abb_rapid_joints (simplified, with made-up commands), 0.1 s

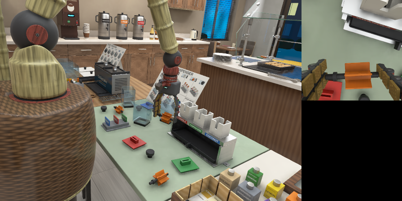R joints 13 23 40 91 1 25 -23, 541 -119 895, 0 0 -100, 16 -99 0, 90. Torso joints 332. Base. Camera -195 -728 1337, 67 65 -36, 72 -69 8
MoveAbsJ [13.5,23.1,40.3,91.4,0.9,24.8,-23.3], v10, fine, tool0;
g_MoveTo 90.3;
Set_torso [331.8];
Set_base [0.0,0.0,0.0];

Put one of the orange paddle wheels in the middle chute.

MoveAbsJ [16.8,21.8,37.5,90.2,0.7,30.3,-48.0], v300, fine, tool0;
g_MoveTo 82.1;
